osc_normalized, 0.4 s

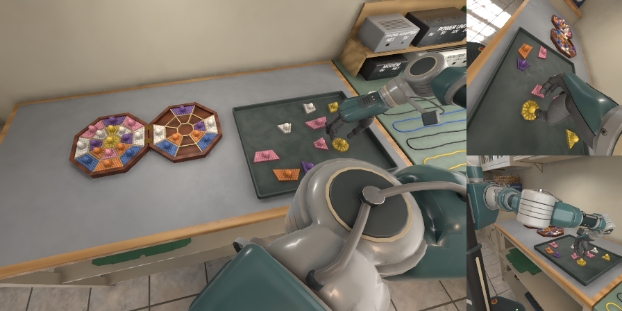R 133 -553 861, 1 0 -100, 75 66 1, 36, tips 15 21 124, 24 72 125, 6 73 125, -10 40 66, -21 39 60. Base. Head -46 57. Camera 97 -56 1345, 38 -39 -84, -72 -69 0

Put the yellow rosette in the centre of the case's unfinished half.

[-0.080, -0.043, -0.006, -0.001, -0.001, 0.036, 0.24, 0.000, 0.000, 0.000, 0.000, 0.000, 0.000, 0.000, 0.000, 0.000, 0.000, 0.000, 0.000, 0.000, 0.000, 0.000, 0.000, 0.000, 0.000, 0.000, 0.000]
